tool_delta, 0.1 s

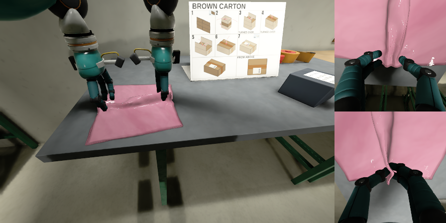R -13 209 329, 0 100 0, -14 0 99, 0, tips 0 -8 145, 12 4 146, -12 4 146. L -193 215 304, -1 100 0, 15 0 -99, 37, tips 0 28 146, 12 -26 147, -12 -26 147. Base. Head -7 40. Camera 236, 0 65 76, 100 0 0

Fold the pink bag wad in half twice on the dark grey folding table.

R500500497t500524486i500481490m500480490 L500500501t500500500i500500500m500500500 B500500500 E501500
